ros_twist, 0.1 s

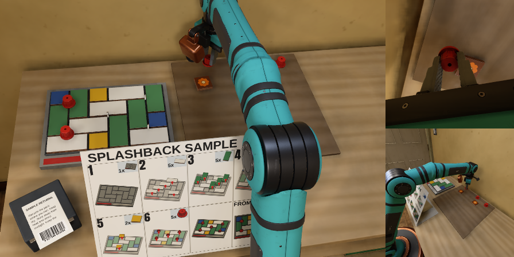R 912 -147 66, 0 0 -100, -89 -46 0, 25. Base. Camera 111 231 884, 54 -24 -81, -32 -95 6

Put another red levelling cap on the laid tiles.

twist: {linear: {x: -0.003, y: -0.002, z: 0.010}, angular: {x: 0.00, y: 0.00, z: 0.00}}
gripper: {position: 0.016}
cmd_vel: {linear: {x: 0.000, y: 0.000}, angular: {z: 0.00}}
